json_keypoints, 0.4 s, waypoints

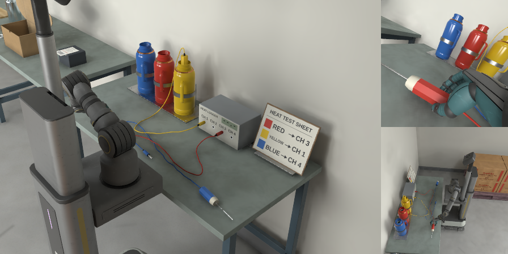R 290 539 35, 19 40 -90, 98 -2 20, 26, tips 13 19 104, 18 58 105, 3 57 105. Base. Camera -561 -1078 1083, 56 64 -53, 75 -66 1
{"arm": {"points": [266.9, 491.0, 142.4, 267.2, 539.7, 30.4, 311.9, 538.8, 39.4], "thumb": [12.7, 19.2, 104.5], "index": [17.7, 57.5, 105.1], "middle": [3.2, 57.3, 104.9]}, "base": [0.0, 0.0, 0.000]}

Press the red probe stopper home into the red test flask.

{"arm": {"points": [266.6, 490.5, 249.5, 274.0, 539.0, 139.0, 304.5, 538.4, 145.1], "thumb": [14.9, 39.5, 98.8], "index": [17.3, 43.9, 101.1], "middle": [3.4, 50.8, 103.0]}}
